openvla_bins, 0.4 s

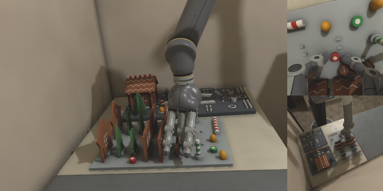R 142 129 892, 13 94 30, -40 33 -86, 29, tips 0 -27 176, 30 125 157, 0 25 177, -30 125 157. Base. Camera 446, -13 -94 -30

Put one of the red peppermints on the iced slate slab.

128 129 128 128 128 128 33 128 132 128 128 128 128 128 125 129 128 128 128 128 128 128
